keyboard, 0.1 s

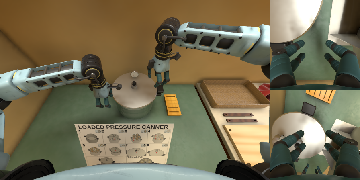R 106 362 337, 0 100 0, 35 0 -94, 49, tips 19 -33 131, 19 32 131, -19 33 131, -19 -33 131. L -148 445 266, 0 100 0, -1 0 -100, 48, tips 19 32 131, 19 -32 131, -19 -33 131, -19 33 131. Base. Head 0 53. Camera 683, 0 80 60, 100 0 0

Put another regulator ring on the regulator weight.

R> z5 thumb 0 -6 0 index 0 6 0 middle 0 5 0 ring 0 -6 0 L> a3 r4 z5 thumb 0 6 0 index 0 -6 0 middle 0 -6 0 ring 0 6 0
